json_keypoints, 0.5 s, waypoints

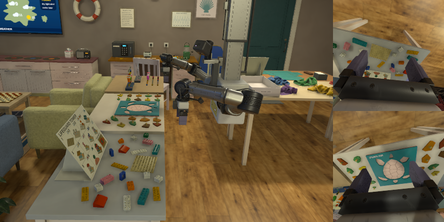R 420 -420 292, 0 0 -100, 0 100 0, 94. L 350 451 300, 1 -1 -100, -6 100 -1, 94. Base. Camera 458 1737 832, -2 -93 -36, -100 1 2
{"right": {"points": [420.0, -420.3, 412.3, 420.1, -477.1, 292.2, 420.1, -363.1, 292.4]}, "left": {"points": [348.1, 451.7, 420.4, 346.5, 507.5, 299.9, 352.9, 393.7, 301.0]}, "base": [0.0, 0.0, 0.000]}

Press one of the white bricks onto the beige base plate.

{"right": {"points": [420.1, -420.1, 412.3, 420.1, -477.0, 292.2, 420.2, -363.0, 292.3]}, "left": {"points": [375.7, 568.2, 329.5, 351.4, 603.8, 203.8, 417.3, 511.6, 216.7]}}
